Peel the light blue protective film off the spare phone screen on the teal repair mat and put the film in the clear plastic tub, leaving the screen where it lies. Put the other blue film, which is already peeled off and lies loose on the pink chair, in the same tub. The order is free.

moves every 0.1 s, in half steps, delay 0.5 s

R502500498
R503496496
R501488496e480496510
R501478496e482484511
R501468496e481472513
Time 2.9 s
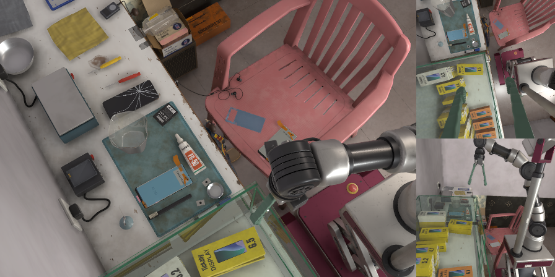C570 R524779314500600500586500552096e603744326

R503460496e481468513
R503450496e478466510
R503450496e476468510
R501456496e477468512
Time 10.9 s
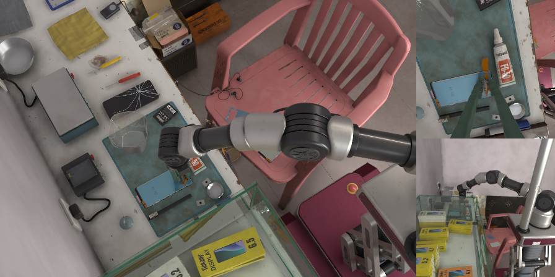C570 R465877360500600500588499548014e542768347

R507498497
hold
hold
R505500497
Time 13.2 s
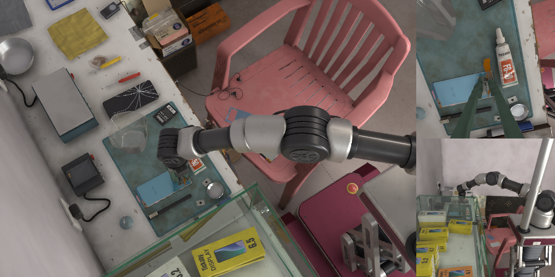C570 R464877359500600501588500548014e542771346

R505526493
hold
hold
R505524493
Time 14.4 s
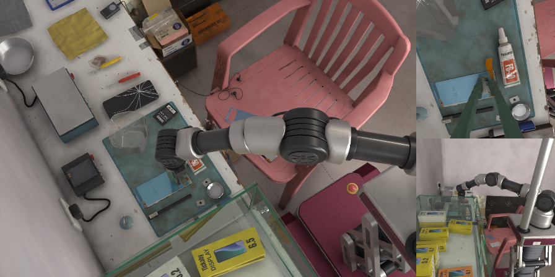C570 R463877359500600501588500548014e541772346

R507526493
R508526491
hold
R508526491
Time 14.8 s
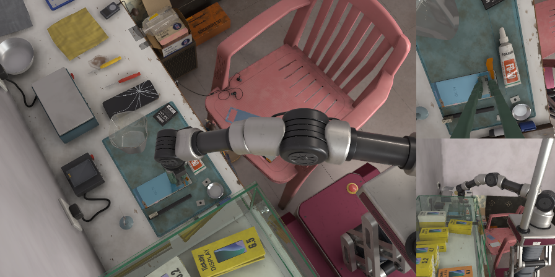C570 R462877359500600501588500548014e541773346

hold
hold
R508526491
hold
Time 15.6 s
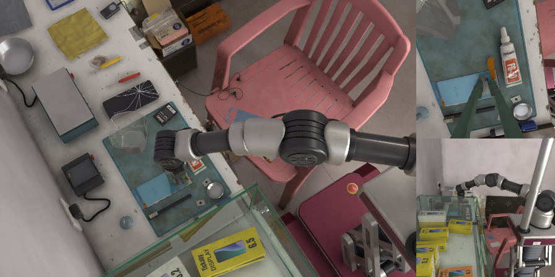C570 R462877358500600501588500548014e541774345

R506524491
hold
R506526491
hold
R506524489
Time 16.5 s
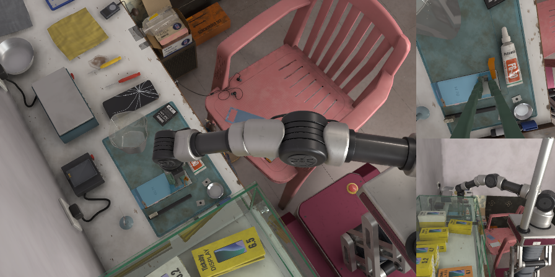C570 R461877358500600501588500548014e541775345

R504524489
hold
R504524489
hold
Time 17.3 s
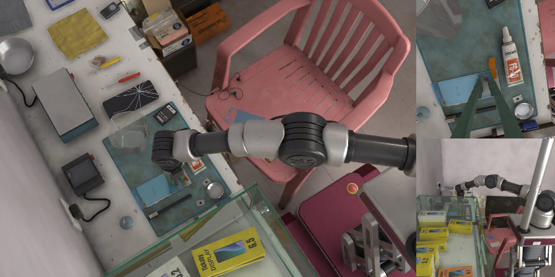C570 R461877358500600500588500548014e541776345

hold
hold
R506524489
R504524489
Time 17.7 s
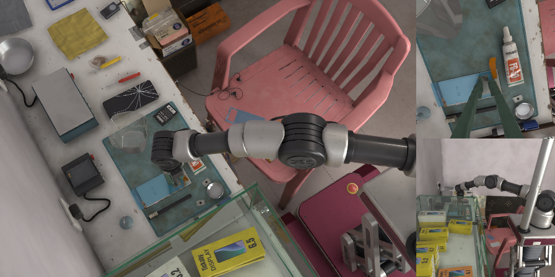C570 R461877358500600500588500548014e541777345

R504524489500500500500
hold
R504524489
R505524487502500500500
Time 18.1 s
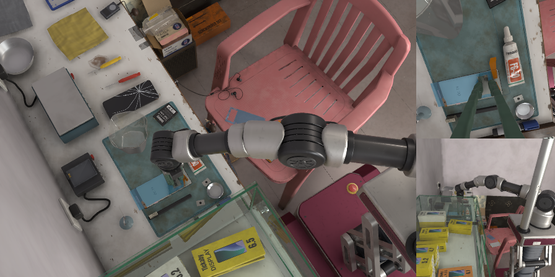C570 R460877358500600500588500548014e541777345

hold
R505524487
hold
R505526487500500502500
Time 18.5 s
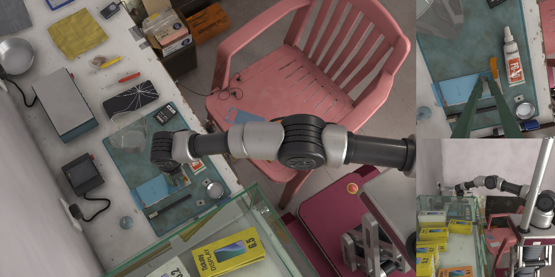C570 R460877358500600501588499548014e541778345

hold
R505524487
R505524487500500500500
hold
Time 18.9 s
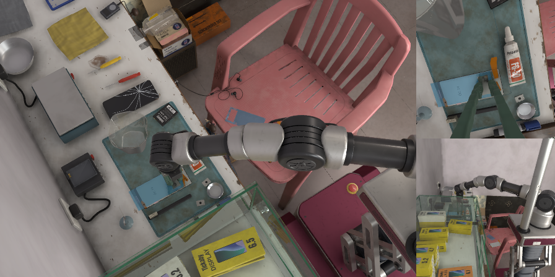C570 R460877357500600502588499548013e540778344

R505524487502500500500
hold
R503526486
hold
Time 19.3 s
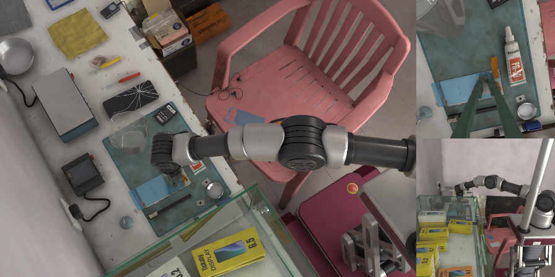C570 R459877357499600502588500548013e541777344

R503524486500498500503
R503524486500498500503
R505524487502500502500
R505524487
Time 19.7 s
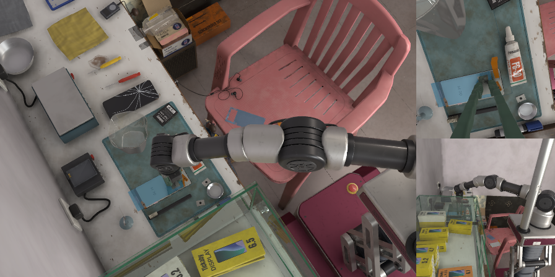C570 R459877357499600504588499547013e540777343

R503524486
hold
hold
R502526488
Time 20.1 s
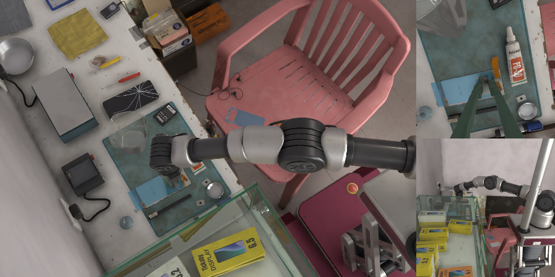C570 R459877357499600504588499548013e540778343

R503526486502500500500
R503524486
hold
hold
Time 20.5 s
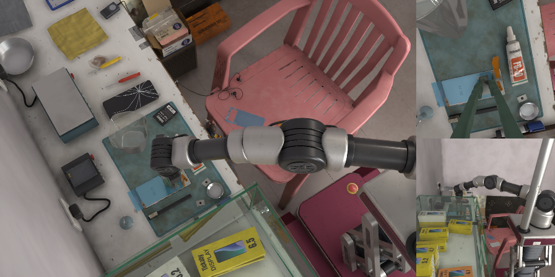C570 R458877356498600505588499548014e540777342

R503524486502500502500
hold
hold
R502526488
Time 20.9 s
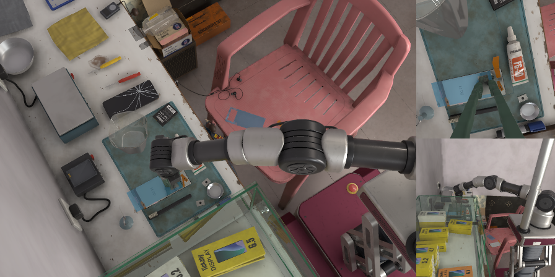C570 R458877356498600506588499548014e540778341

hold
R502524488
R502524488502498500500
hold
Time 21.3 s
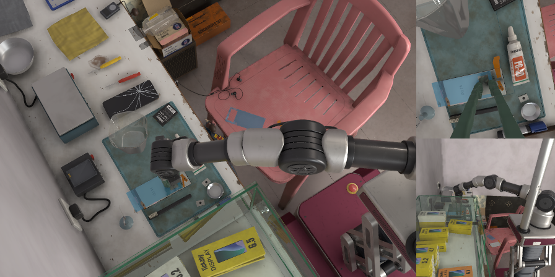C570 R458877356497600506588500548014e540777341

hold
R504526489
R505526487502500502500
R505524487
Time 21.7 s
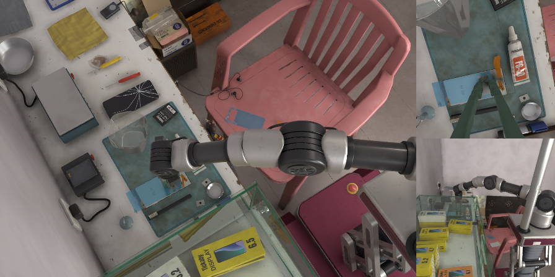C570 R457877356497600506588499548014e540778341

R503524486
hold
R502526488500500500500
R503526486502500500500
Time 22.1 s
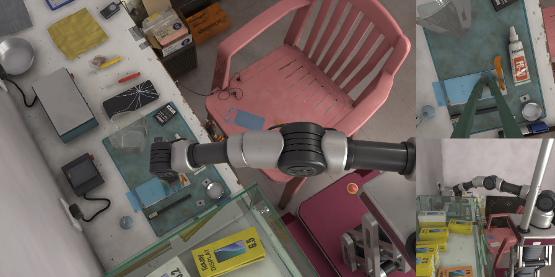C570 R457877356497600507588499548014e540778340

hold
R503524486
hold
hold
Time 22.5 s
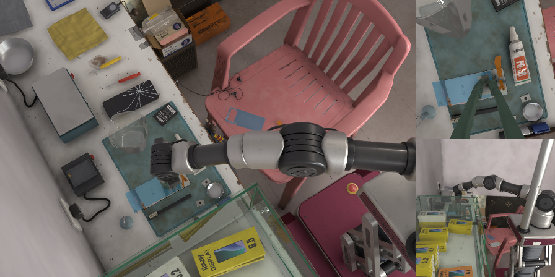C570 R457877355496600508588500548015e540777340

R503526486502500500500
hold
R503524486
R502524488500500502500
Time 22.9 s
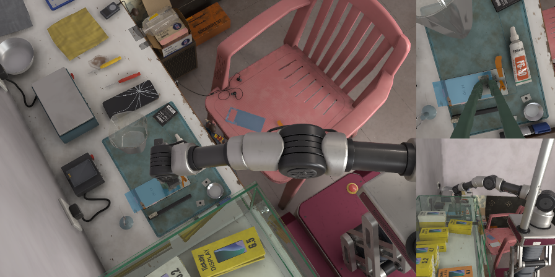C570 R456877355496599509588499548015e540777339

hold
R504526489
R504524489502500500500
R504524489
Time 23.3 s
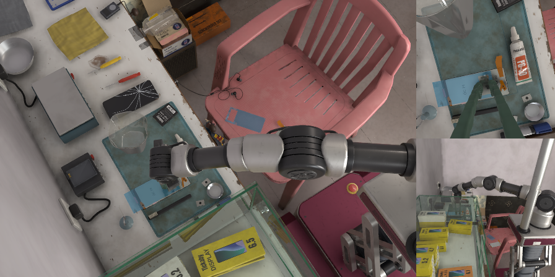C570 R456877355495599510588499548015e540778338

R502526488
hold
hold
R504524489
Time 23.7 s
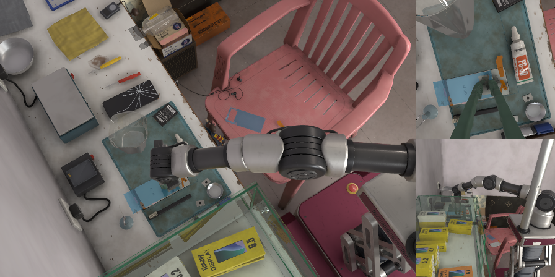C570 R456877355494599510588500548015e540777338

hold
hold
hold
hold
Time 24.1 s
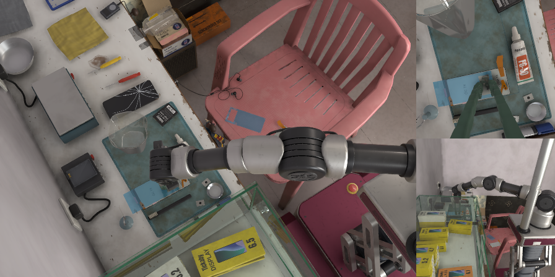C570 R455877355494599511588500548015e540778337

hold
hold
hold
hold
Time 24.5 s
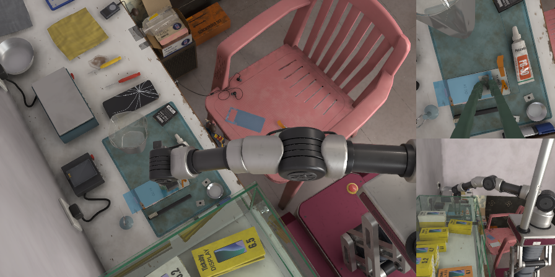C570 R455877354494599511588500548015e540778337

hold
hold
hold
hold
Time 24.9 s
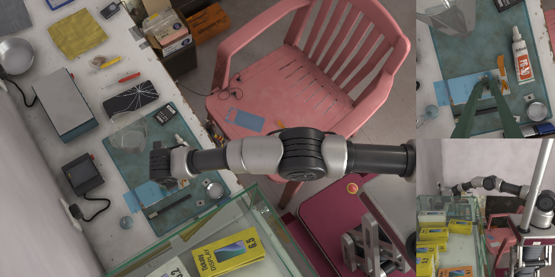C570 R455877354494599511588500548015e540778337

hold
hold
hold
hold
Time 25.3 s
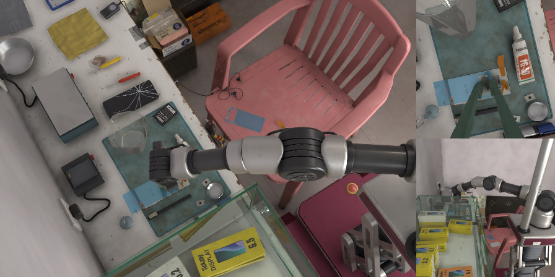C570 R455877354494599511588500548015e540778337

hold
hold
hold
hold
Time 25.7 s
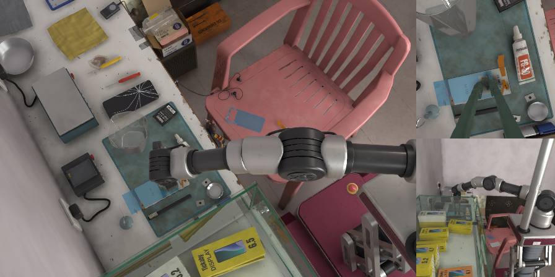C570 R455877354494599511588500548015e540778337

R510526492
R510526492502498498500
hold
R510528492
R508526491500500500500
hold
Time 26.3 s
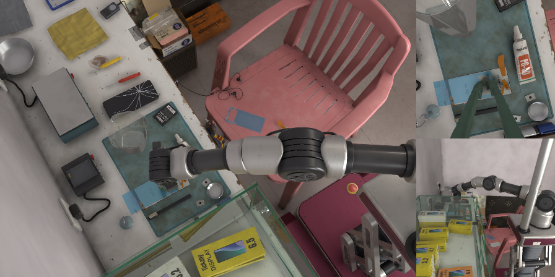C570 R455877354494599511588500548015e540778337

hold
R508528491502500498500
R508526491
R506526491
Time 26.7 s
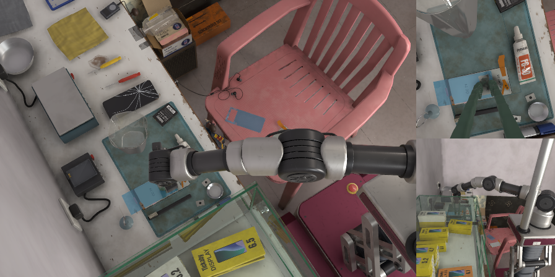C570 R454877354494599512588500548015e540778337

hold
hold
R506526491502500500500
hold
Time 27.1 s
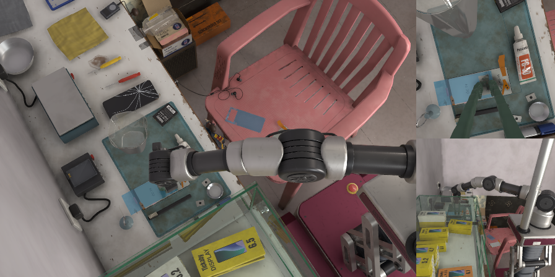C570 R454877354493599513588500548015e540779336

R506526491
R506526491
R506526491
R506526491502498500500
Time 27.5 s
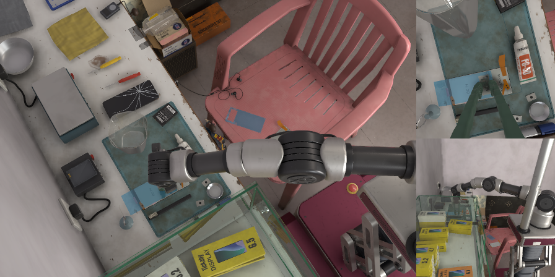C570 R454877354494599513588499548015e540780336

R506526491
R506526491
R506526491500500500500
R506526491
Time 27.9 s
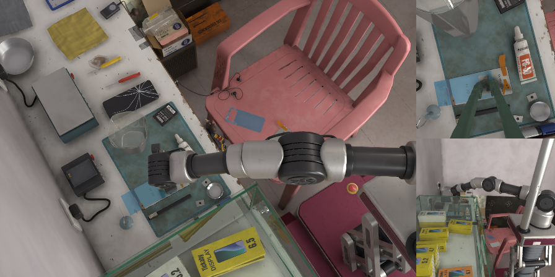C570 R454877354493599514588499547015e540780336

R506526491
R506526489502500500500
R506524489
R504526489
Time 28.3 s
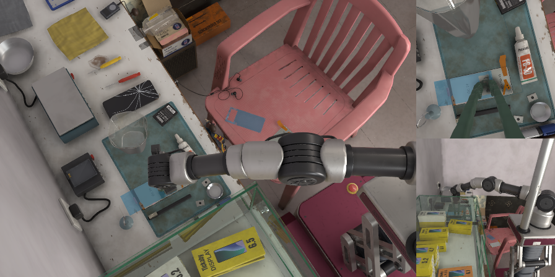C570 R453877353493599515588499548015e540780335

hold
hold
R504524491
hold
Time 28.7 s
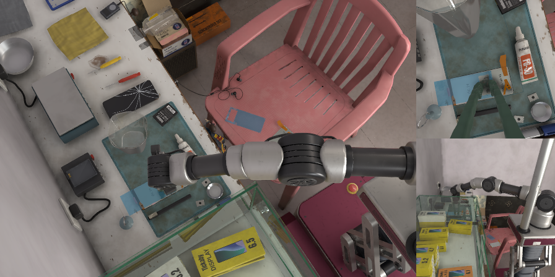C570 R453877353492599515588499548015e540780335

R506524489502500500500
R506524489
hold
R506526489
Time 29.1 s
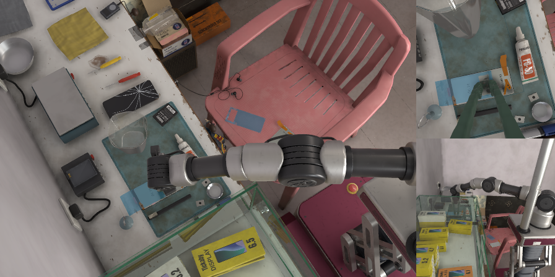C570 R453877353492598516588499548015e540781334

hold
R506526489
R506526489502500500500
hold
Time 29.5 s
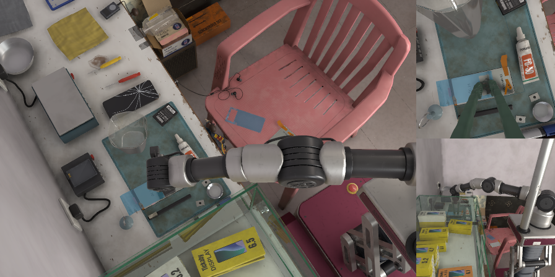C570 R452877353492598517588499548015e539781334

R506524489
hold
R506526489
hold
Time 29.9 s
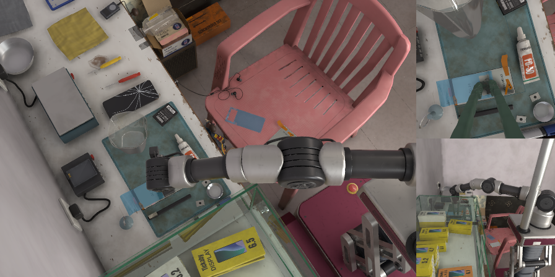C570 R452877353492598517588499548015e539783334

R508524489502500502500
R508524489
hold
R508526489
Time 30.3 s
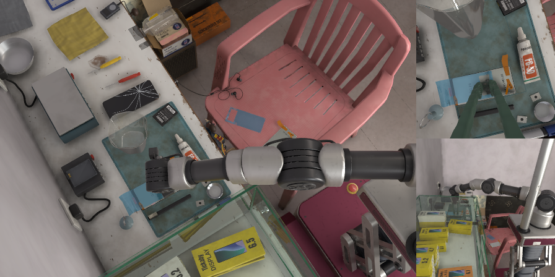C570 R452877353492598518588498547015e539783333

R506526489
hold
R508526489500498500500
R508526489
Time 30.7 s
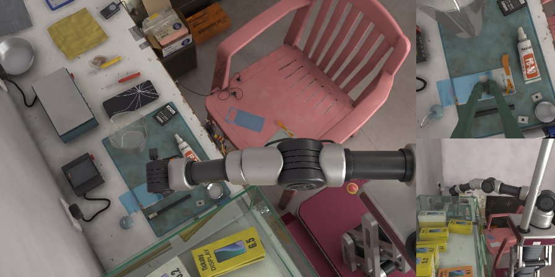C570 R451877352491598519588499547015e539782333

R508524489
R508524489500500500500
R508526489
R508526489502500500500
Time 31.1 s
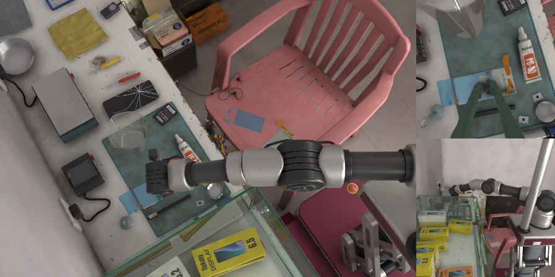C570 R451877352491598519588499547015e539783333

hold
R508524489
hold
R508526489
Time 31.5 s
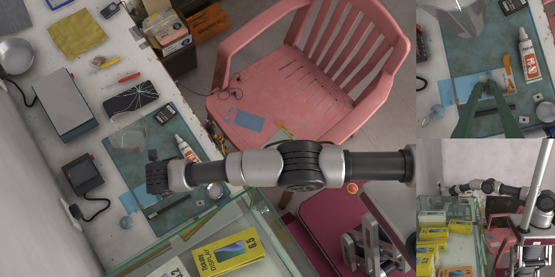C570 R451877352491598519588499548015e539783332

hold
R508524489
hold
hold
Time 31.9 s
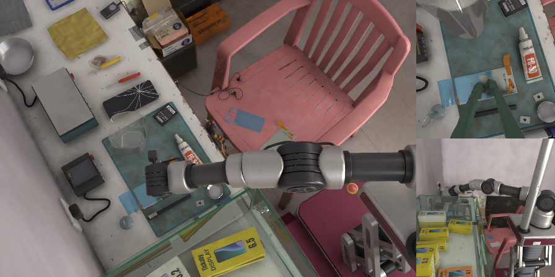C570 R450877352490597520588499547015e539784332

hold
hold
hold
hold
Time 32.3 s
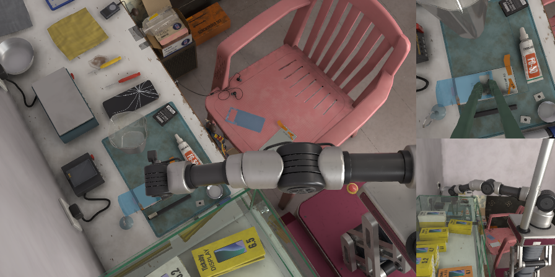C570 R450877352491597520588499547015e539785332

R512526492
R512526492502500500500
hold
R512526492
